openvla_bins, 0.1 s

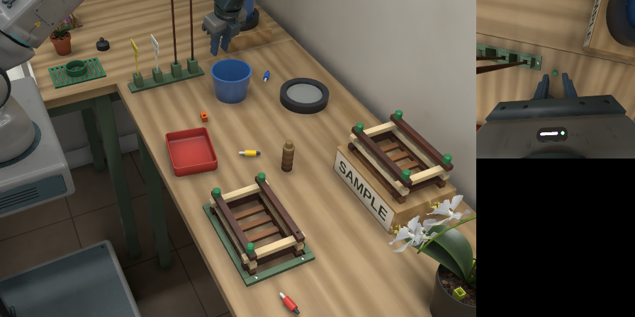R -51 -301 1404, -18 56 81, 75 -46 48, 26. Base. Camera 828, 1 -72 -69

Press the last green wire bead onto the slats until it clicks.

127 128 129 128 129 129 60 128 128 128
